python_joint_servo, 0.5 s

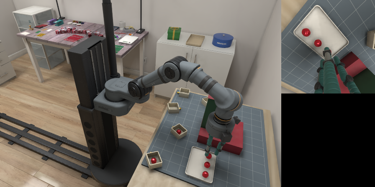R joints 5 15 40 67 -25 87 44, 633 -169 65, 0 1 -100, -100 1 0, 36. Torso joints 666. Base. Camera 561 -795 804, -32 73 -61, 92 40 0
arm.servo_j([0.094, 0.263, 0.690, 1.167, -0.439, 1.526, 0.776])
arm.gripper.move(0.036)
torso.move(0.666)
base.move(0.000, 0.000, 0.000)

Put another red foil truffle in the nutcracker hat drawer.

arm.servo_j([0.076, 0.289, 0.705, 1.222, -0.402, 1.434, 0.803])
